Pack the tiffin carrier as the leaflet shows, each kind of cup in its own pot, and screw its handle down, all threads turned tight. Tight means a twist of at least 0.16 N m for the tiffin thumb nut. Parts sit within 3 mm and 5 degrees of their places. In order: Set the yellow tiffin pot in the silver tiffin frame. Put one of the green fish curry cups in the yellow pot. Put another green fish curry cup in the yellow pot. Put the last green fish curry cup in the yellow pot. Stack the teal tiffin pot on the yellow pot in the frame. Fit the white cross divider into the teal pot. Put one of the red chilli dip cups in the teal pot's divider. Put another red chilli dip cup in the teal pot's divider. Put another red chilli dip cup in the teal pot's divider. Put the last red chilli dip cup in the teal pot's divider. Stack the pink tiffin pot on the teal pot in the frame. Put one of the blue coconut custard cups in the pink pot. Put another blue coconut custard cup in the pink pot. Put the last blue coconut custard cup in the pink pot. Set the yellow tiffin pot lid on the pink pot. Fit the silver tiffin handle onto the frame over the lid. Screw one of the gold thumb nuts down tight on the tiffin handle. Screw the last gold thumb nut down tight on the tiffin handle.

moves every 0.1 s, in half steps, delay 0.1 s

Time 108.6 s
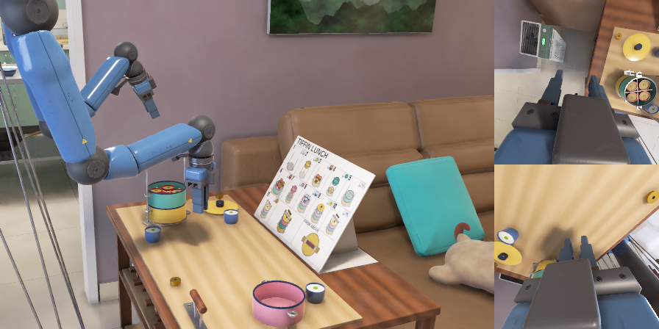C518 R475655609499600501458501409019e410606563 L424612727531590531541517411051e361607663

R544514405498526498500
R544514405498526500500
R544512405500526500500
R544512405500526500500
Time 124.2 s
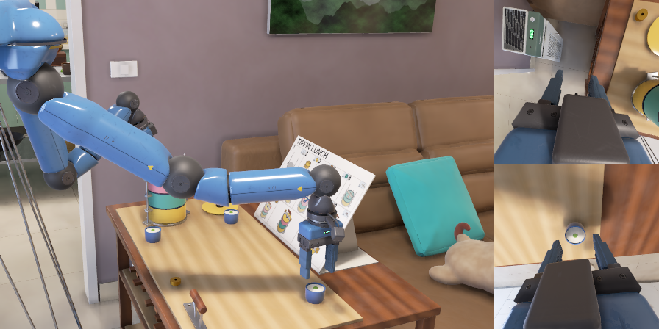C518 R547667552500600500589500547061e467607551 L424652727531590531541517411051e362647663

hold
R498508500
R498516500
R496526502
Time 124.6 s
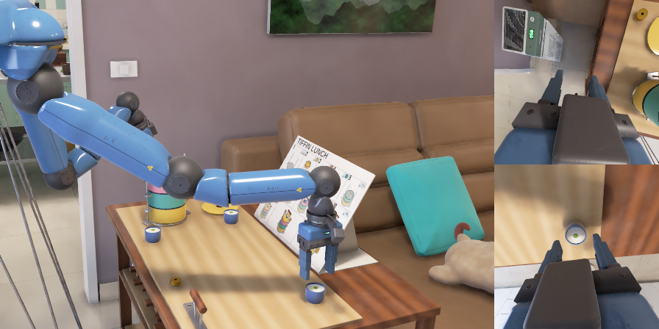C518 R546669552500600500589500546061e467608551 L424652727531590531541517411051e361647663

R496534502
R494538500
R496532500
R498522500
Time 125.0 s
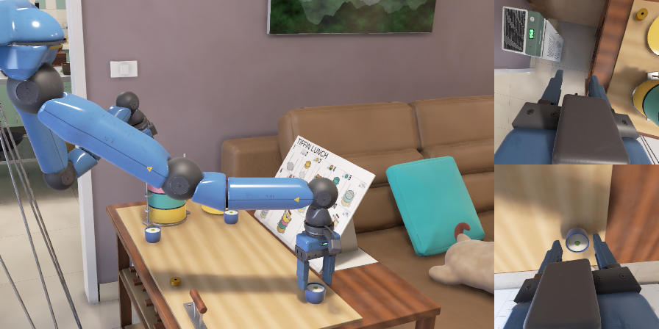C518 R545676553500600500589500546061e466608551 L424652727531590531541517411051e361647663

R500512500
hold
hold
R500500500500502500478
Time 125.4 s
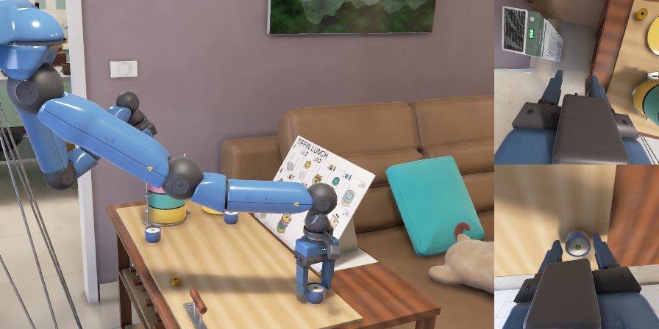C518 R546678553500600500589500547061e466608551 L424652727531590531541517411051e361647663

hold
hold
hold
hold
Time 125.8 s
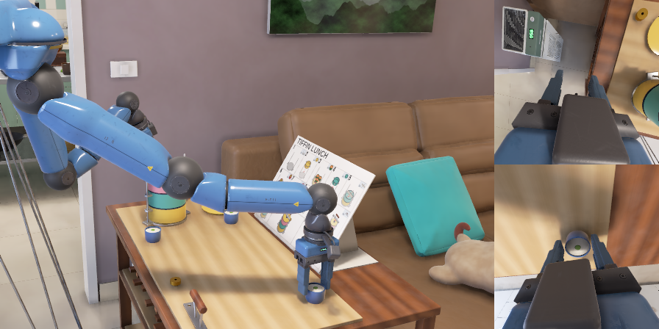C518 R546678553500600500589500546047e466608551 L424652727531590531541517411051e361647663

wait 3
R500496500 L500498500
R500488500e500490500 L500488500e500490500
R500476500e500476500 L500476500e500476498
R500462500e500464500 L498464500e500464500
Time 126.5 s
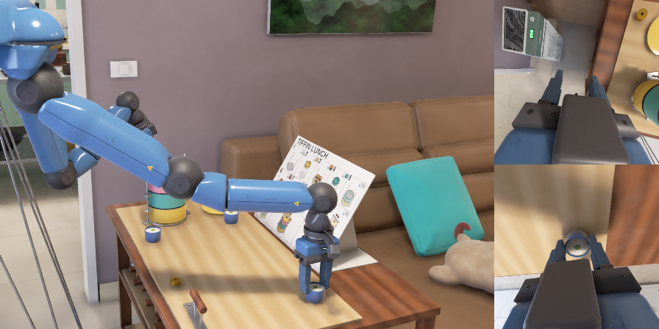C518 R546676553500600500589500546047e466606551 L424651727531590531541517411051e362645663

R498452500e498464500 L498454500e502460502
R498448500e498464500 L498450500e504458504
R498456500e498462500 L500454500e502458502
R500456500e500458500 L500456500e502458500
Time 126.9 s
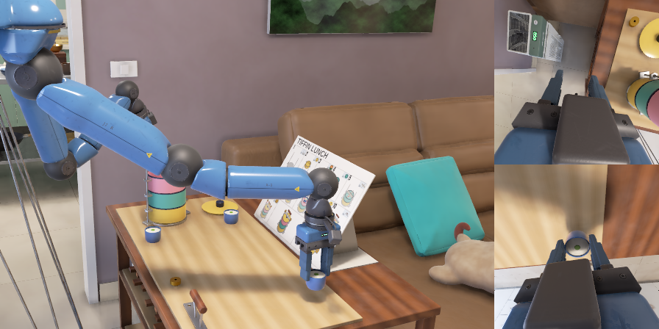C518 R545665553500600500589500546047e466597551 L424639727531590531541517411051e362636664

R500458500e500458500 L500458500e500458500
R500458500e500458500 L500458500e500458500
R500458500e500458500 L500460500e500458498
R500458500e500458500 L500460500e500460498
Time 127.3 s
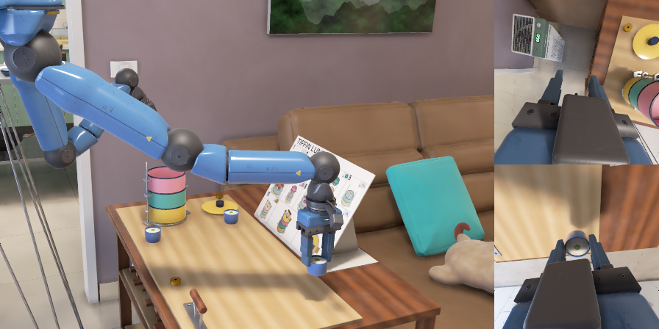C518 R546657553500600500589500546047e466588551 L424631727531590531541517411051e362627664

R500460500e500460500 L498462500e498460498
R500460500e500460500 L498460500e500460498
R500460500e500460500 L500460500e500460498
R500458500e500460500 L500458500e500460500
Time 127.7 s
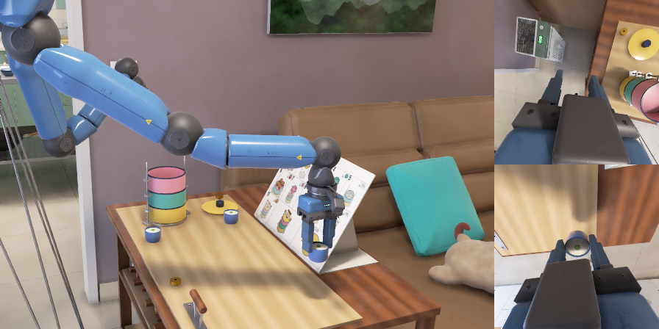C518 R546648553500600500589500546047e466579551 L424623727531590531541517411051e362618664

R498460500e500462498 L500462500e500460498
R498468500e500460500 L498470500e496462494
R498482500e502466500 L498482500e494472494
R500492500
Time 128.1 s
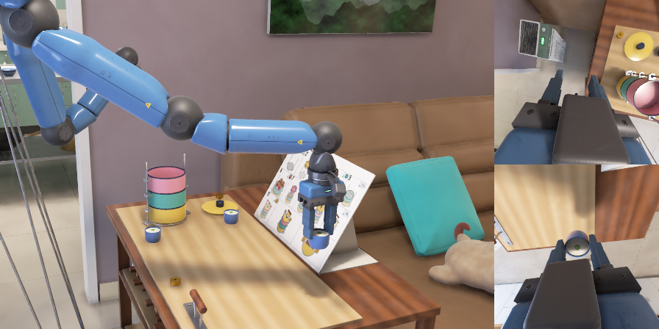C518 R545641553500600500589500546047e466571551 L424615727531590531541517411051e361610663

hold
hold
hold
hold
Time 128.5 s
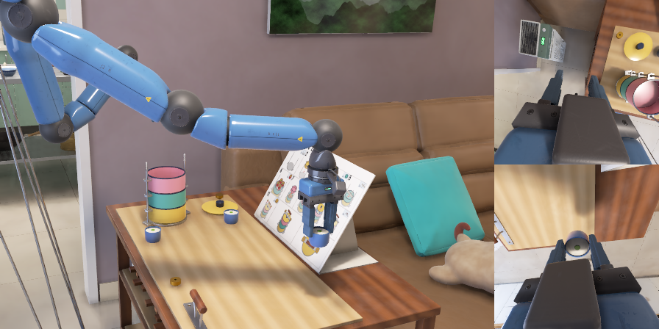C518 R546641553500600500589500546047e466570551 L424615727531590531541517411051e361610663

R488496510500506500500
R477496524500514500500
R459496547500524500500
R445494565500534500500
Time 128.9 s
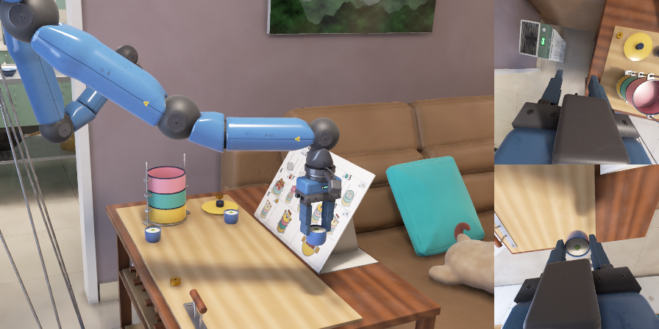C518 R542640556500600500592500539047e461578553 L424615727531590531541517411051e361610663

R436496577500540500500
R432494581500544502500
R430494581502544502500
R430496581502544500500
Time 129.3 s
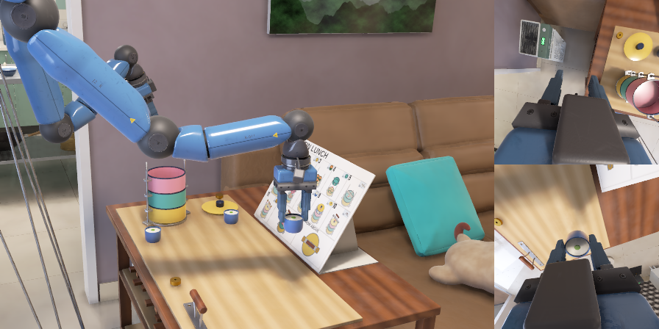C518 R528639573501600500600500509047e448590560 L424615727531590531541517411051e361610663

R430496581500544502500 L500498498
R432494581500544502500
R432494583502544502500
R430496583502544502500
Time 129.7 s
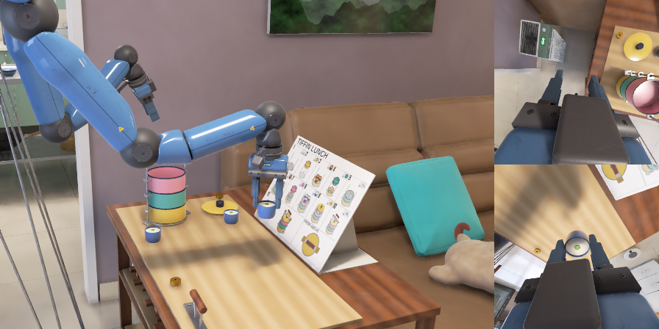C518 R511638593500600500596500471047e438597566 L424615727531590531541517411051e361610663

R432494581500544500500
R432494581500544500500
R432494581500544502500
R432494581500544502500
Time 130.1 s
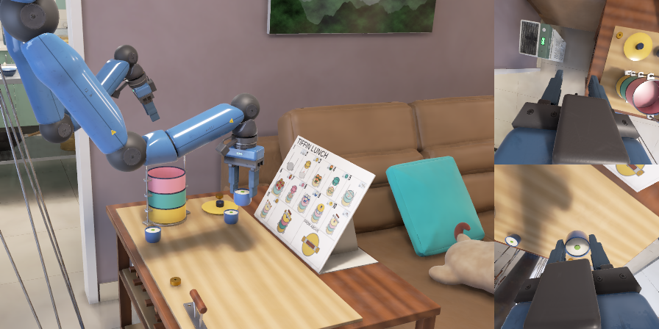C518 R498637609501600500583499445047e430600572 L424615727531590531541517411051e361610663

R432494581502544500500
R432494581502542500500
R430494579500540502500
R428496578500536502500
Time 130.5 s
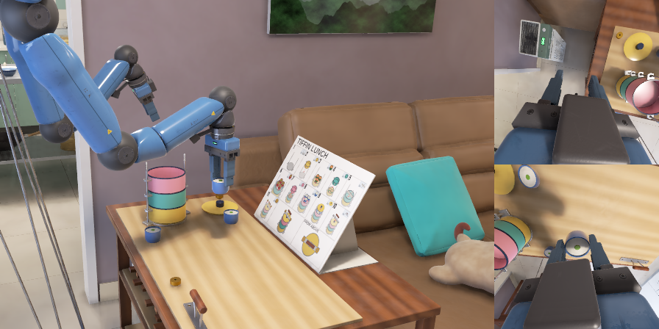C518 R483636627501600500561500421047e424601579 L424615727531590531541517411051e361610663

R424496574502526500500
R421496570502516500500
R417498564
R413500562
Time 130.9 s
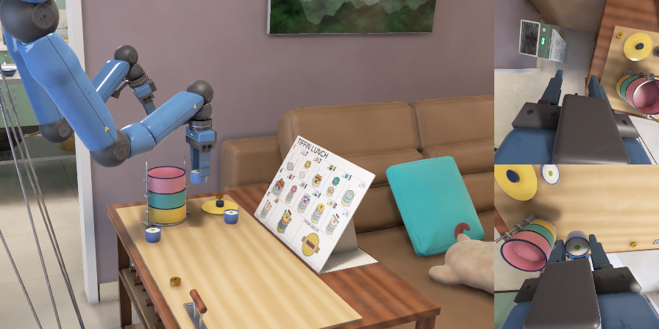C518 R466635643501600500547500412047e417601584 L424615727531590531541517411051e361610663

R411500562
R413498560
R417498558
R425498554
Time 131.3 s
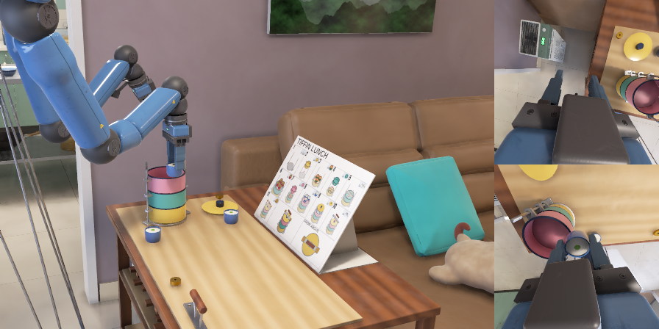C518 R447636656501600500547500412047e410600590 L424615727531590531541517411051e361610663

R445498541
R467498525
R484500510
R494500502
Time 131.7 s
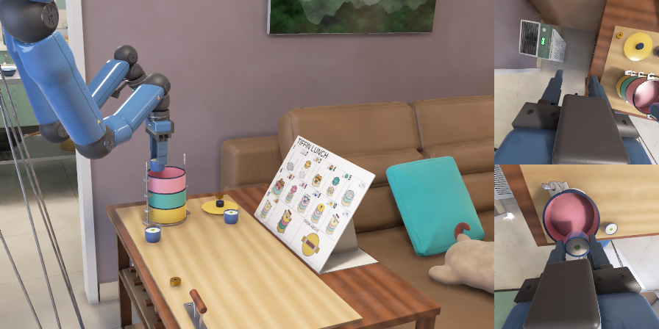C518 R436635664501600500547500412047e407599593 L424615727531590531541517411051e361610663

hold
hold
hold
R500506502
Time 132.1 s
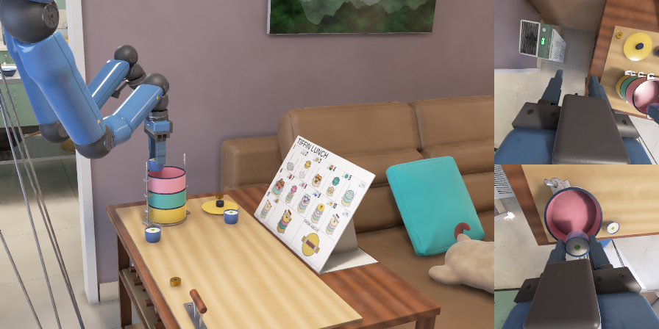C518 R436636664500600500547500412047e407599593 L424615727531590531541517411051e361610663

R500514502
R500526500
R500536500
R500542500
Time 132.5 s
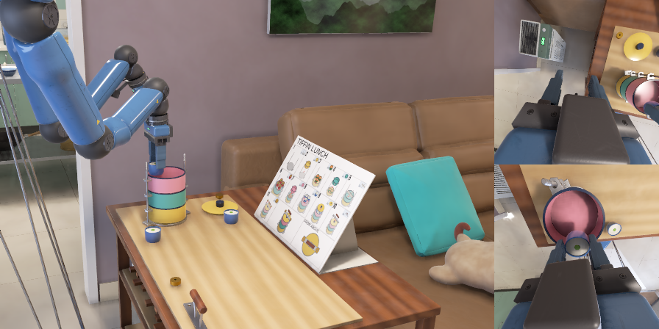C518 R436641665500600500547500412047e407600592 L424615727531590531541517411051e361610663

R500540500
R500532500
R500524500
R500514500
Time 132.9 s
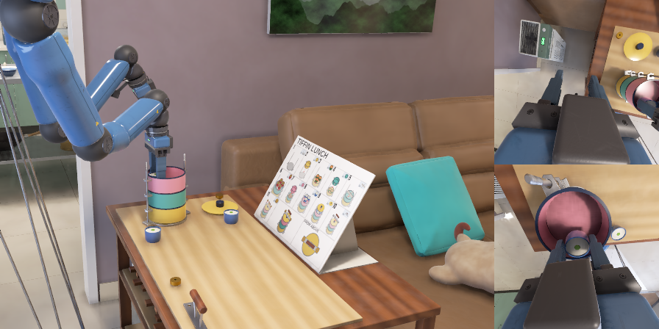C518 R436649665500600500547500412047e407600591 L424615727531590531541517411051e361610663

R498508500500502500510
R498504500500502500504
R500500500500500500500
hold
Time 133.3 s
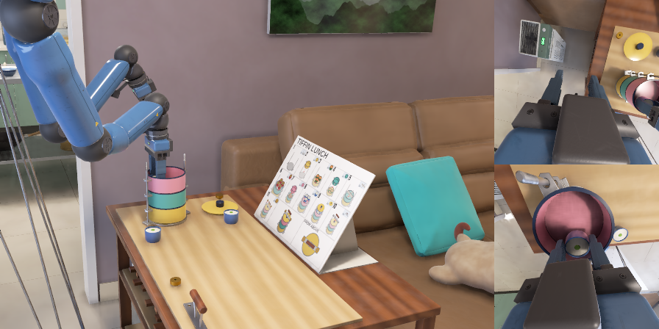C518 R436650665500600500546500411048e406600591 L424615727531590531541517411051e361610663

hold
hold
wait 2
R500490500 L510504490500502502510
R500478498 L524512478498502504500
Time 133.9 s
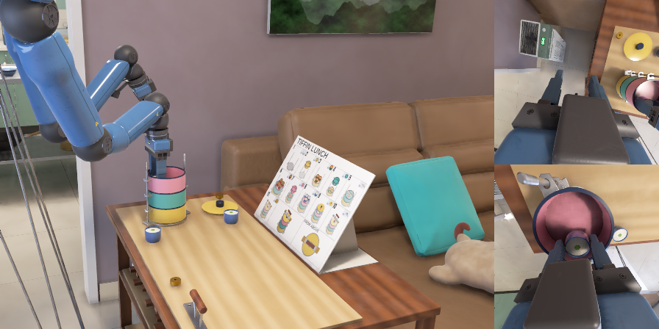C518 R436650665500600500546500411051e407600591 L424615727531590531541517410051e362610663

R500460498 L543522461496502506500
R502448496 L559530447494504510500
R512450486 L569534439492506510500
R525464469 L573534434490504510500
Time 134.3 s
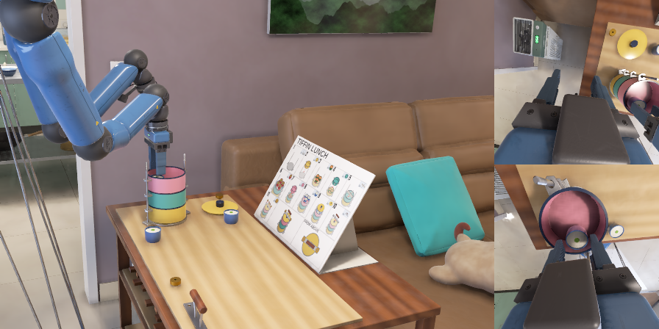C518 R436641664500600501546500411051e407600591 L435621717526593527538516409061e366609661

R543484451 L573536432490504510500
R557500435 L575536432490506510500
R562510425 L575536432490506510500
R562512425 L573536432490506510500
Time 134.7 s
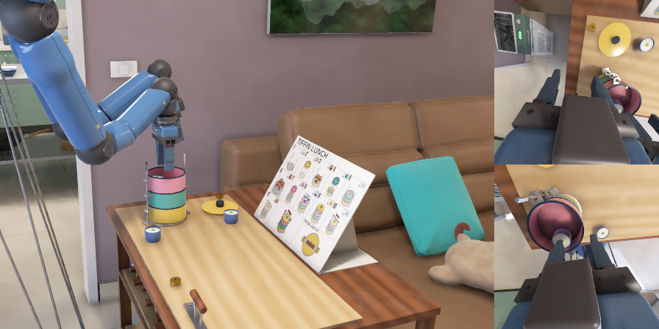C518 R446638653500600501546500411051e410603584 L451629703519596520533513407061e376607661

R564514425 L573536432490506510500
R564514425 L573536434490506510500
R564514425 L573534434490506510500
R564514423 L573534432490506508500
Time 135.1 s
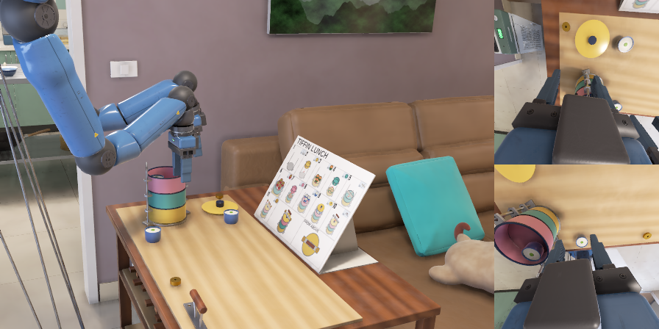C518 R462641634500600501546501411051e413605575 L469638686510599512528508404061e389601659

R564514423 L573536432490506508500
R562514423 L573536434490506508500
R561512429 L569532437490504508500
R555510437 L563528443490504508500
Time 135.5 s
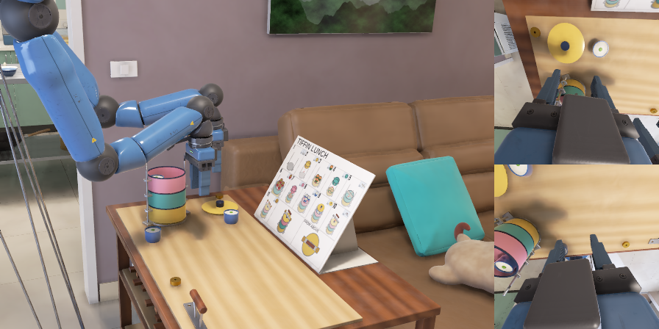C518 R476644617500600501546501411051e416606569 L485646672503600504524504403061e404591657

R541508453 L547522457492504504500
R525504469 L531514473494502502500
R512500486 L514506490
hold
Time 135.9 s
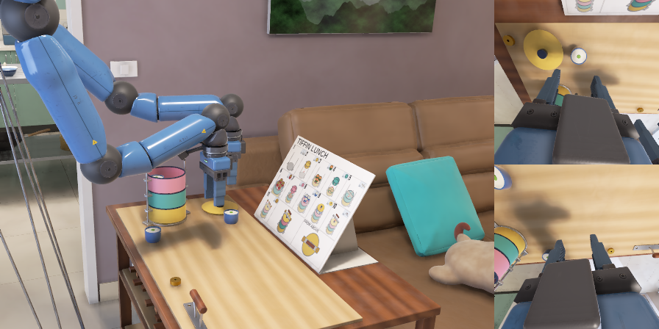C518 R483646610500600501546501411051e418606567 L493650665499600500522501402061e414583656

L498498500
hold
L500500500
R500510498e500510500 L500510500e500510500
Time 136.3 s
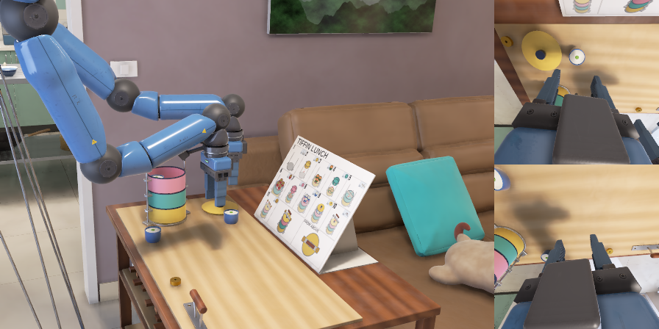C518 R483646610500600500546500411051e418606567 L492650665500600500522500402061e413583656

R500526498e500526500 L500526500e500526500
R500540500e500538500 L500540500e500538500
R500548502e498542500 L500548502e500540500
R500548502e498542498 L500548502e500540500
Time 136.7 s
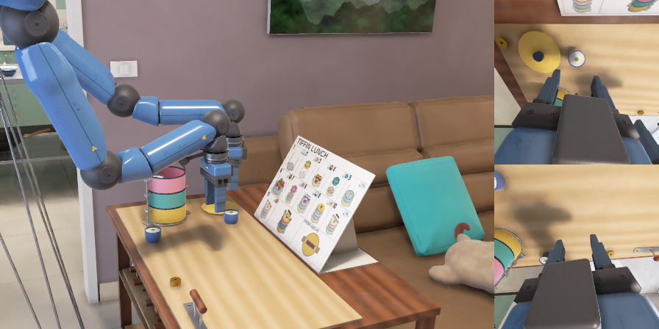C518 R483652610500600500546500411051e418613567 L492656665500600500522500402061e414590656

R498544500e498542498 L500544500e500540500
R498540498e500542500 L500540498e500542500
R500530500e502540502 L500530498e498544498
R500512500e504526502 Le498530500
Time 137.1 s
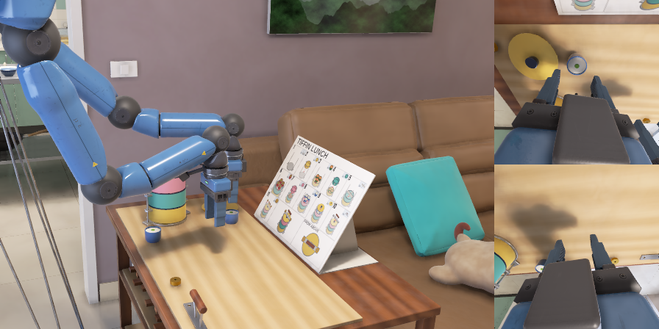C518 R483662610500600500546500411051e418622567 L492666665500600500522500402061e414599656

L498502500
hold
hold
L500500500
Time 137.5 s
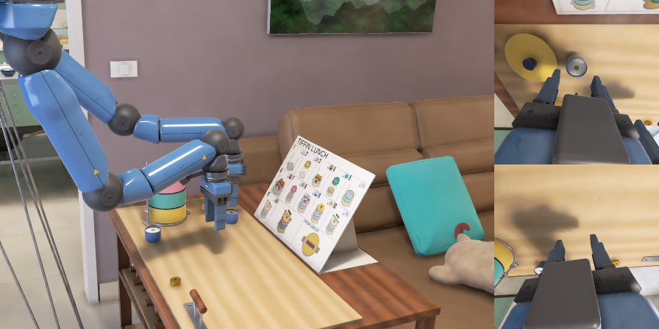C518 R483663610500600500546500411051e418623567 L492667665500600500522500402061e413601656

hold
L500508500
L498516500
L498526502
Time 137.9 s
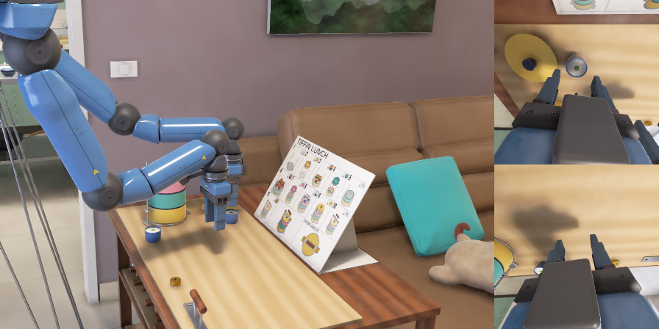C518 R483663610500600500546500411051e418624567 L492668665500600500522500402061e414600656

L498536502500502500500
R500500500 L500536500
L500530500
L500522500
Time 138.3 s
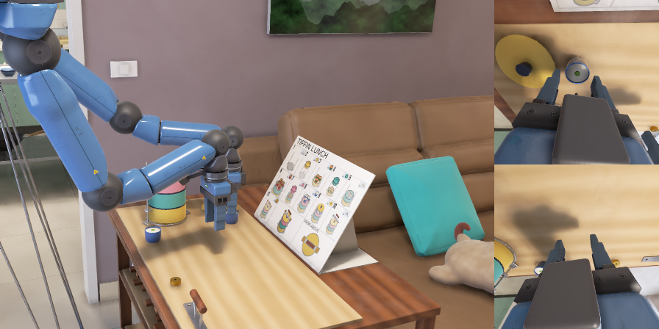C518 R483663610500600500546500411051e418623567 L492676665499600500521500402061e415598656

L500514500
L500504500
hold
hold
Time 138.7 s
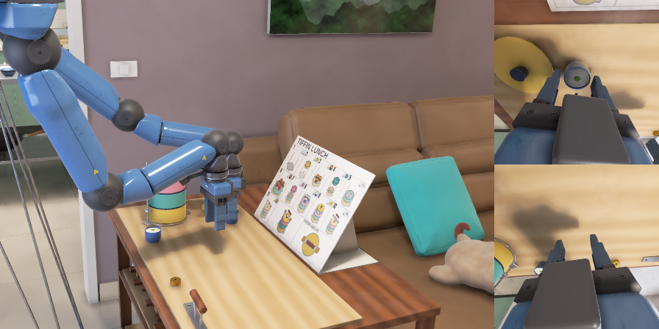C518 R483663610500600500546500411051e418623567 L492678665500600500521500402061e416598656

L500500500500500500478
hold
hold
hold
hold
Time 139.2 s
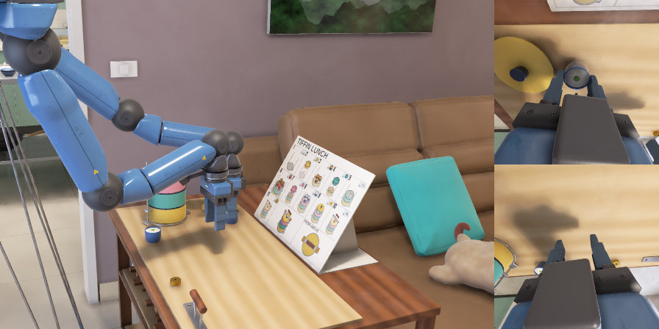C518 R483663610500600500546500411051e418623567 L492678665499600500521500402047e416597656

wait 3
R500496500 L500496500
R500486500e500488500 L500486500e496492500
R500472500e500472500 L498472500e498474500
R498458500e500460500 L498458500e496464500
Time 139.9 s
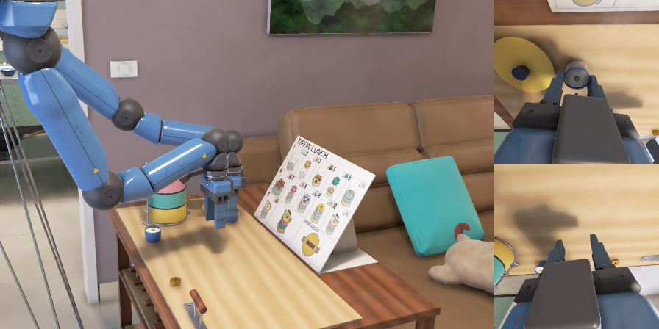C518 R483659610500600500546500411051e418621567 L492674665500600500521500402047e416595656

R498450498e502458500 L498448498e494466498
R498452498e500460500 L498452498e496466498
R500460500e500460500 L500460500e498462500
R500464500e500462500 L500462500e500462500
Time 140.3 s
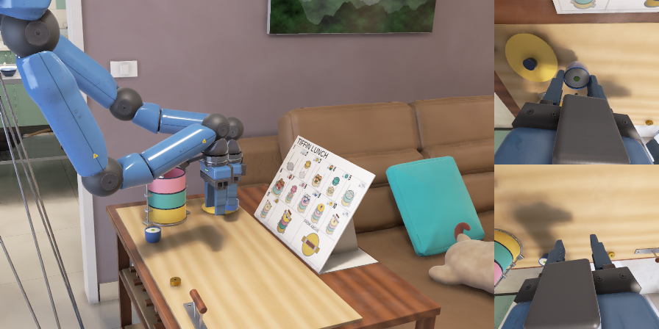C518 R483650610500600500546500411051e418612567 L492665665500600500521500402047e415587656

R500464500e500462500 L500462500e500462500
R500460500e500460500 L500462500e498462500
R498460500e500460500 L500460500e500462500
R498462500e500460500 L500460500e500462500
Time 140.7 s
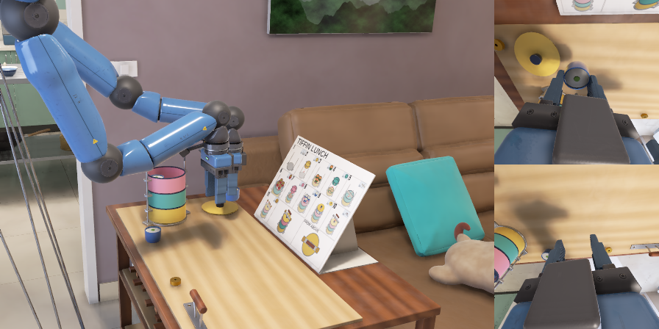C518 R483640610500600500546500411051e418603567 L492655665500600500521500402047e415579656

R498466500e498462500 L500464500e500462500
R500472500e498462498 L500472500e502460500
R500486500e498474498 L500486500e502470500
Re498490498 Le500486500
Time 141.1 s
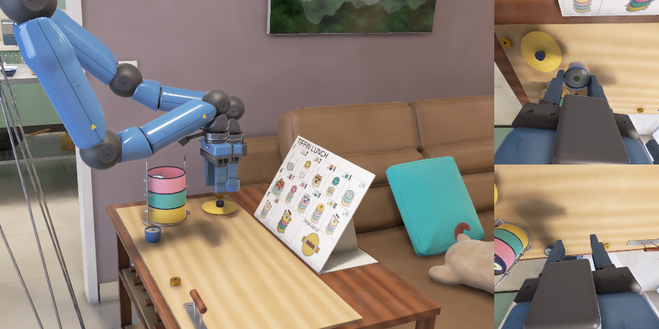C518 R483636610500600500546500411051e418596567 L492651665500600500521500402047e416570656

hold
hold
hold
L488490498500490500500
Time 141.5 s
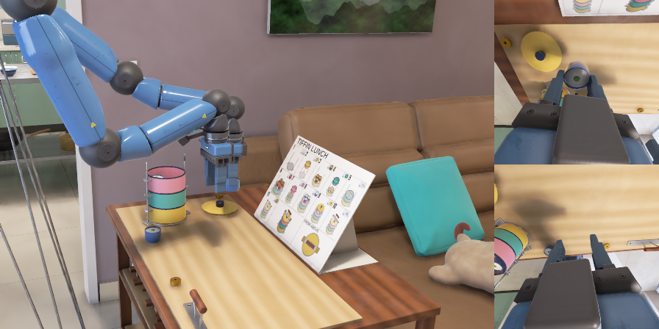C518 R483636610500600500546500411051e418596567 L492651665500600500521500402047e416570656

L474482495500480500500
L454472491500466500500
L438462489500454500500
L426456488500446500500
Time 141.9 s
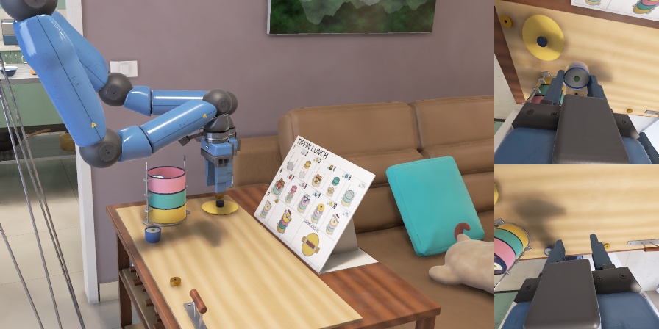C518 R483636610500600500546500411051e418596567 L483645664500600500544500410047e404582654

L420454488500440500500
L418460498500436500500
L416470510500436502500
L414484524498436502500
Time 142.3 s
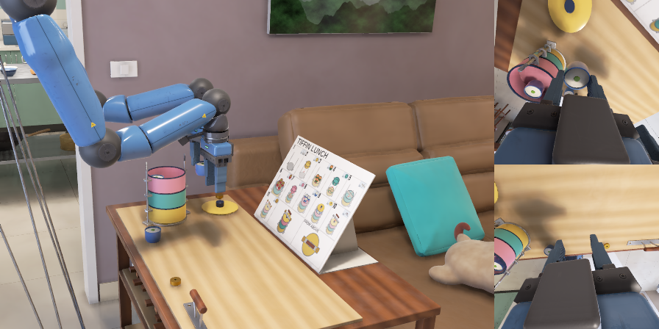C518 R483636610500600500546500411051e418596567 L463636664501600500583499445047e387593653

L415494536498436502500
L417500542500440502500
L423500542500444500500
L441500531500456500500
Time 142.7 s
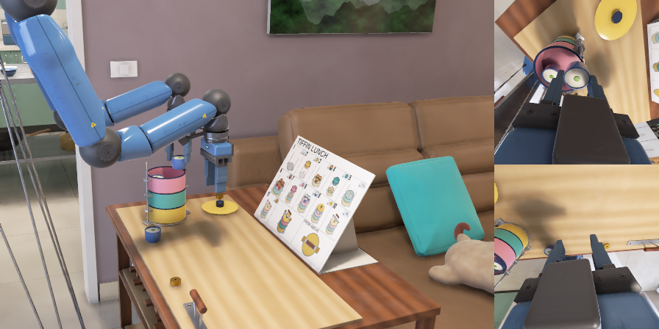C518 R483636610500600500546500411051e418596567 L448636671501600500598499481047e372599654

L460500519500470502500
L480500510500484502500
L494500504
hold
